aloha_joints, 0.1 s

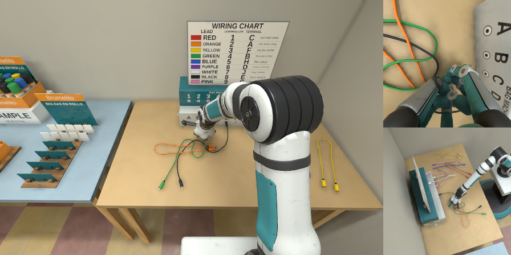R joints -14 27 109 -7 22 85, 644 131 874, 37 4 -93, 40 -91 11, 14, tips 0 24 107, 12 -6 146, 8 9 146, 4 -7 127, 23 9 81. Torso joints 608. Base. Head 0 45. Camera 24 188 1557, 71 0 -71, 0 -100 0
[-0.237, 0.470, 1.906, -0.115, 0.384, 1.475, 0.09, 0.000, 0.024, 0.107, 0.012, -0.006, 0.146, 0.008, 0.009, 0.146, 0.004, -0.007, 0.127, 0.023, 0.009, 0.081, 0.608, 0.000, 0.000, 0.000, 0.001, 0.785]

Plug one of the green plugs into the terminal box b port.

[-0.238, 0.466, 1.900, -0.113, 0.394, 1.474, 0.13, 0.000, 0.028, 0.100, 0.012, 0.001, 0.146, 0.009, 0.004, 0.144, 0.010, -0.014, 0.115, 0.020, 0.006, 0.093, 0.608, 0.000, 0.000, 0.000, 0.001, 0.785]
